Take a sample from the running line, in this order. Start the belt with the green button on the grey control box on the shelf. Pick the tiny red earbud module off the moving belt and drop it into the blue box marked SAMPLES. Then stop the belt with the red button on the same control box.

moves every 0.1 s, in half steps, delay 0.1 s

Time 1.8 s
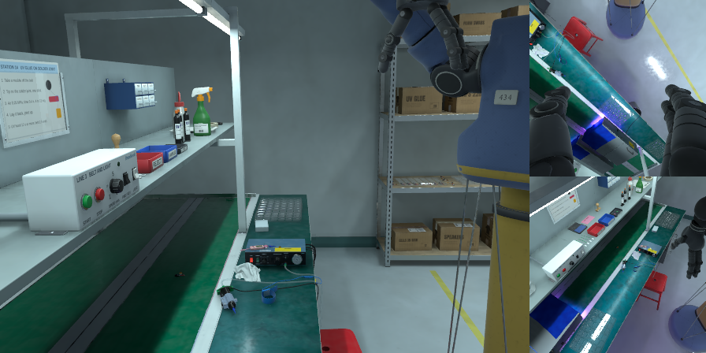C512 R584491501500600499564500423152t500408677i515590678m485590678e562391608

R504498499
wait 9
R504502501
R504516501e497520503
R504532501e498538502
R504546499e494550501
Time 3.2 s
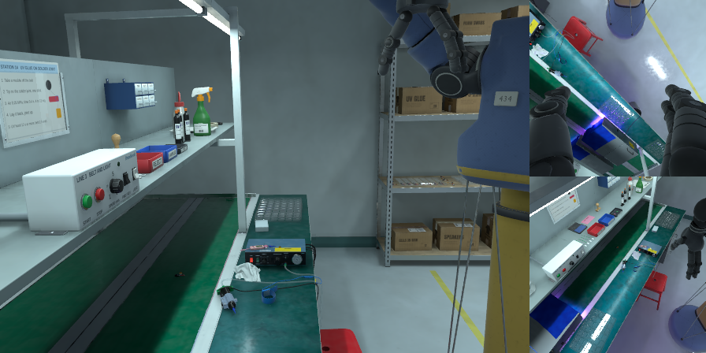C512 R584494501500600499564500423152t500408677i515590678m485590678e562392609

R504548499e490550498
R504544499e494546501
R506540499e496546501
R506536501e497544503
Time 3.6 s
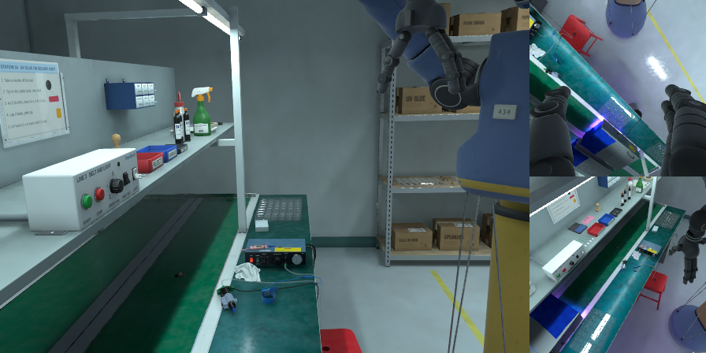C512 R584504501500600499564500423152t500408677i515590678m485590678e561402608

R506536501e497544503
R504526499e503540505
R502512498
hold
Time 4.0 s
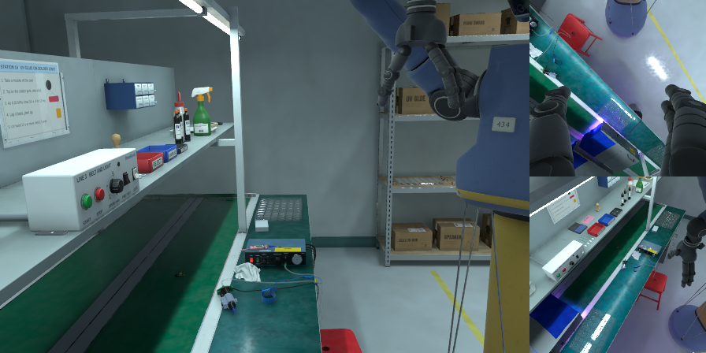C512 R584511501500600499564500423152t500408677i515590678m485590678e562410608

hold
hold
hold
R493502492499500504500t500504500i500496500m500496500
R479504483496502507500t500512500i500488500m500488500
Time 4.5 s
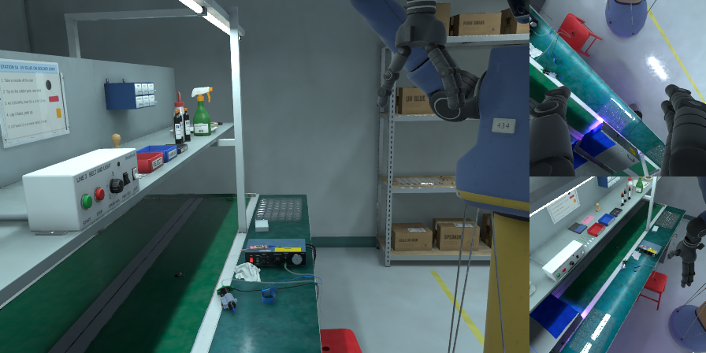C512 R584511501500600499564500423152t500408677i515590678m485590678e562411609

R458510467493502513500
R439514452490504518500t500510499i500490499m500490499e496506479
R424518443487504522500t500508499i500490499m500490499e498506473
R419520438487504524500t500507500i500489500m500489500e494508470
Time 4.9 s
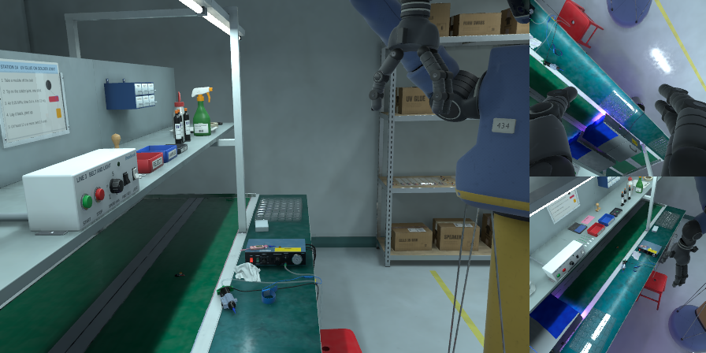C512 R575513494492600495563502422135t500420677i515578678m485578678e562411605

R415520437486504526500t500506500i500488500m500488500e491512467
R413520437484504525500t500506500i500489500m500489500e489514467
R415520437484504525500t500507500i500495500m500495500e487516466
R415520439484504527500t500508500i500496500m500496500e485518466
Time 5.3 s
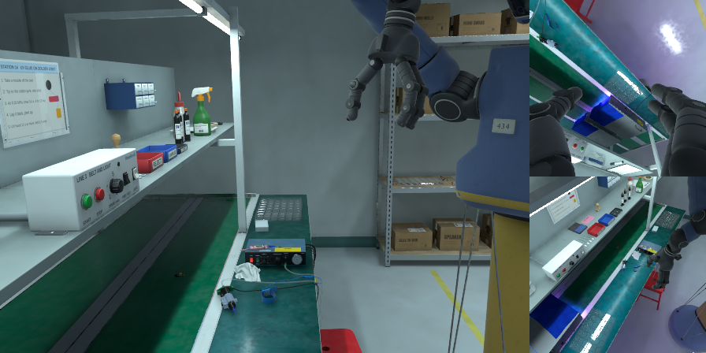C512 R558517483478597489560505420115t500428677i515566678m485566678e561413597

R415520437482504527500t500501500i500499500m500499500e483522464
R414520435482504527500t500502500i500493500m500493500e483524464
R414520435482504525500i500499500m500499500e484528460
R413522437482504525500t500505500i500497500m500497500e482532459
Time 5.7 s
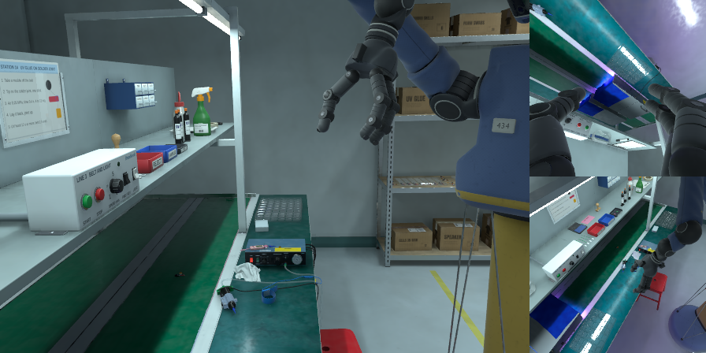C512 R539522469462590480557506418104t500434677i515561678m485561678e559416588

R415520437482504527500t500504500i500502500m500502500e463550461
R415520437482502527500e451566461
R413522437482502525500e459560461
R411522438482504525500e472550457
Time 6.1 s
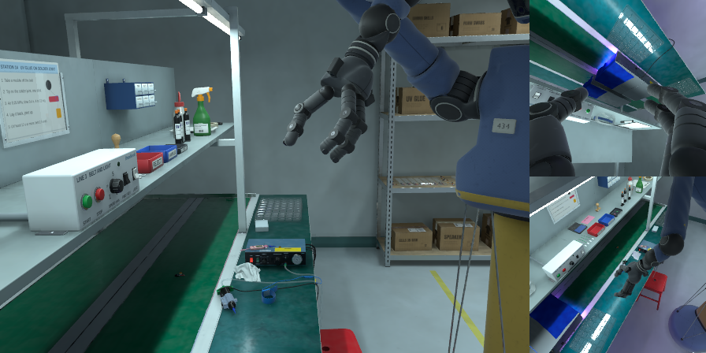C512 R517527454445578471553506415098t500438677i515559678m485559678e553425580

R413522437482502525500e475552456
R415520437482502527500e457576464
R413520438482502527500e454582466
R408524444480502524500e462576467
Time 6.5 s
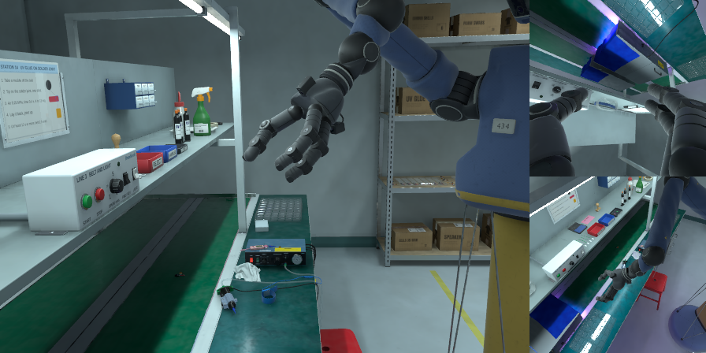C512 R497532441432565465550506414099t500438677i515559678m485559678e547437571

R407524447480502524500e456590476
R408524452480502524500
R404524459482500525500e457592489
R407522466482500525500e458592495
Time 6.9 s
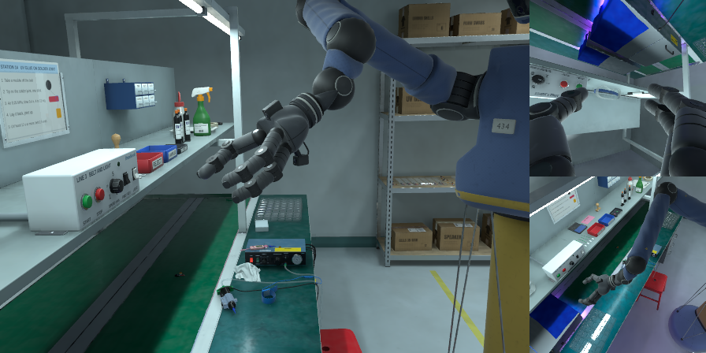C512 R477537430422549460547503412099t500438677i515560678m485560678e539453565

R418520481483500521500
R433514490486500517500e472562506
R456508497491500512500e477552511
R475504501494498509500e479544512
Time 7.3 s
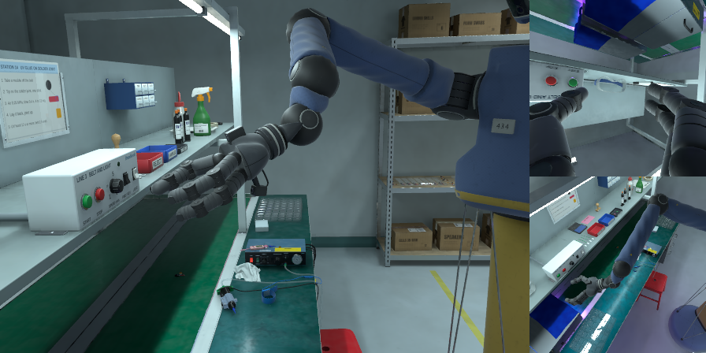C512 R458542424416534457546501411099t500438677i515560678m485560678e533467564

R489498502495498505500
hold
hold
hold
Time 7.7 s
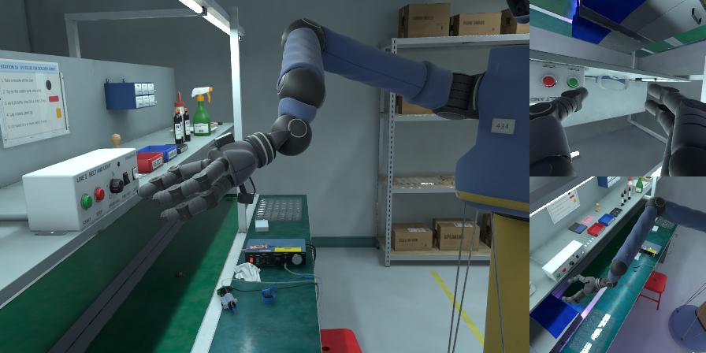C512 R454542425415529456546500411099t500438677i515560678m485560678e530472567

hold
R504496499
R506494499
R509494498
hold
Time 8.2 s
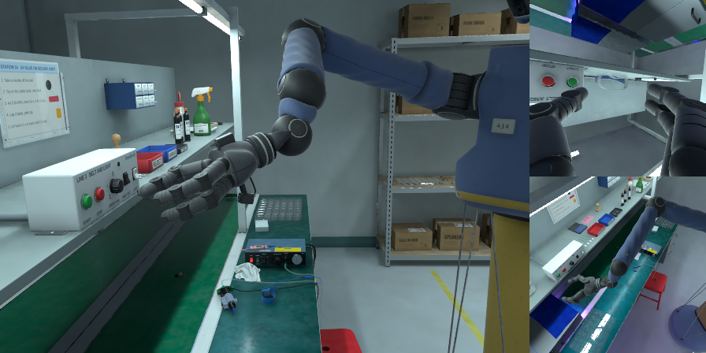C512 R454542425415529456546500411099t500438677i515560678m485560678e530472567

hold
hold
R491498502
R477502503
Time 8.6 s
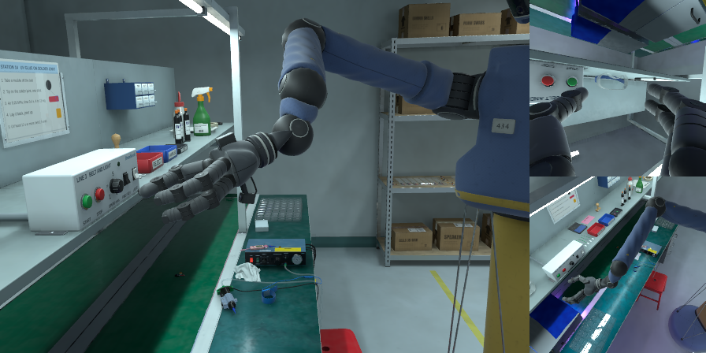C512 R454542424415529456546500411099t500438677i515560678m485560678e530472566

R454506505
R438508505e495520493
R436508505e493528496
R442506504e485546505
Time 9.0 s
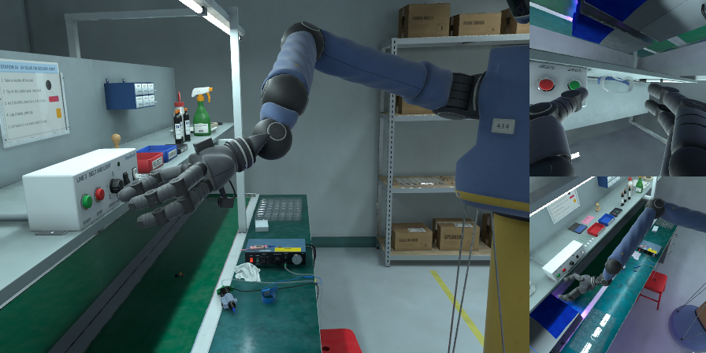C512 R445544425415529456546500411099t500438677i515560678m485560678e530474567

R456506505e485544505
R466502505
R477498503
R481496502
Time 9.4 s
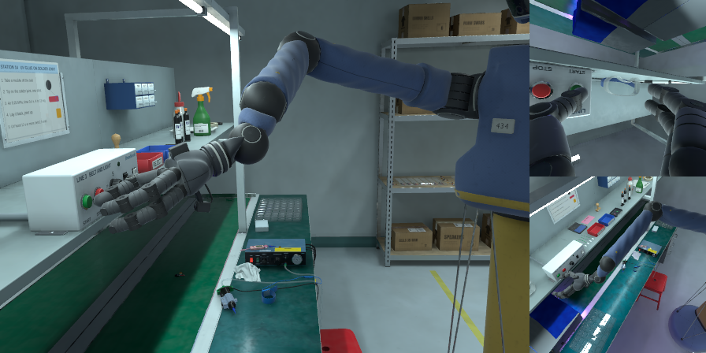C512 R433546426415529456546500411099t500438677i515560678m485560678e528480568

R484496501
R481496502
Rt500498500
hold
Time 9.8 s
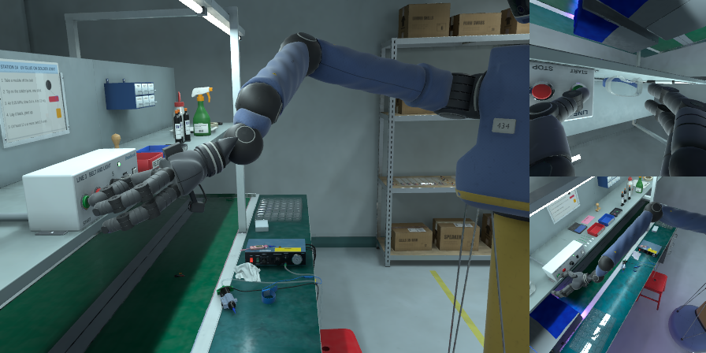C512 R431546427415529457545500411095t500442676i515560678m485560678e527481567

Rt500495500
R488498499t500494501
Rt500493501
Rt500492501
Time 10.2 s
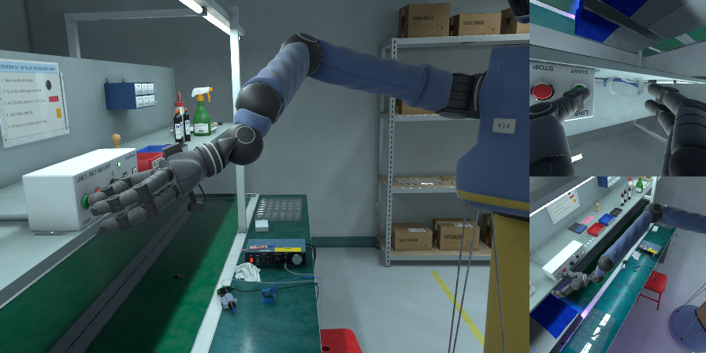C512 R431546426414529458544500410095t500443676i515560678m485560678e528482566

R490498500502494500500t500491501
R500498502t500491501
R515498505t500490500
R540508523e491494531
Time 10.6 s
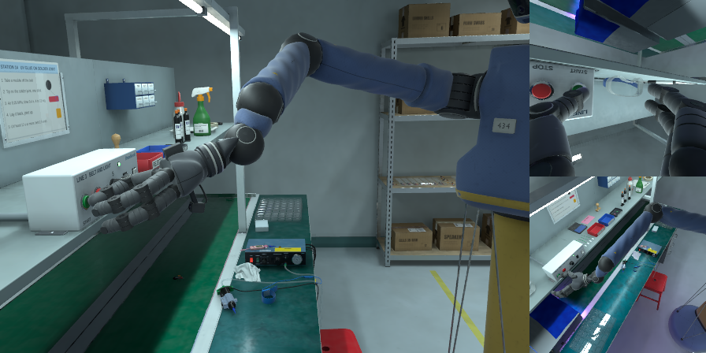C512 R432546426414529458545501410097t500440677i515560678m485560678e528481566

R563520542t500499500i500496500m500496500e488492545
R558536565510494500500t500515500i500488500m500488500e487492552
R536552581524494501500i500488500m500488500e483510562
R518562590533492501500i500488496m500488496e478526567
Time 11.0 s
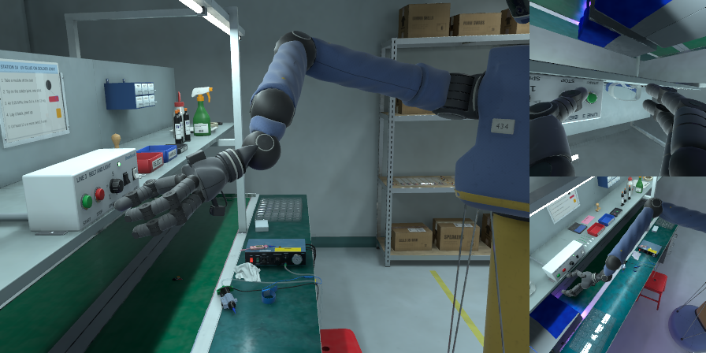C512 R441553437416531457547505412089t500442677i515553678m485553678e525479576

R509566590535492499500t500505499i500488488m500488488e482522566
R507568591535490499500t500504500i500486483m500486483e480532567
R509566592535490499500t500509491i500489487m500489487e483528568
R509566594535490499500t500512486i500489493m500489493e486530567
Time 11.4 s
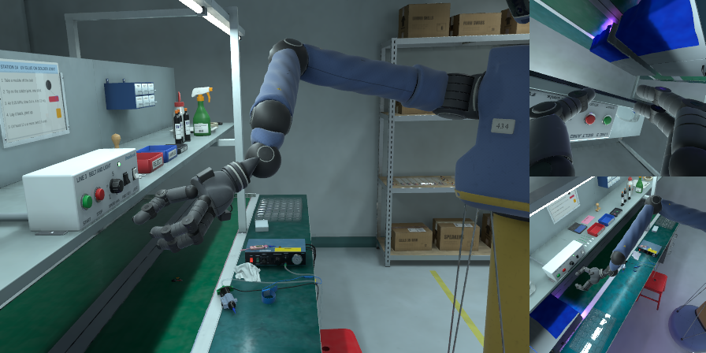C512 R443565453418540460552524418065t500450677i515538667m485538667e521482590

R509562590535488499500t500512484i500491498m500491498e486536565
R509564590535488499500t500510489i500496499m500496499
R507564590533488499500t500508494i500497499m500497499e493526560
R507564590533486497500t500506498e493536564
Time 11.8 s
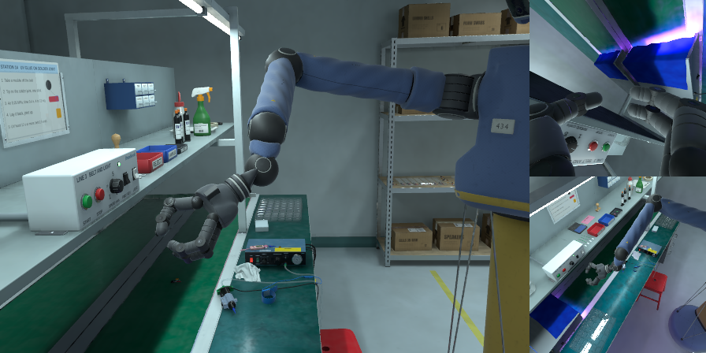C512 R444582475422551465559545433038t500466659i515527660m485527660e519488605

R507566590531486496500t500505500
R507564591531484496500t500494504i500499500m500499500e496530558
R507562591531484496500t500502500e498536565
R507564591532484495500
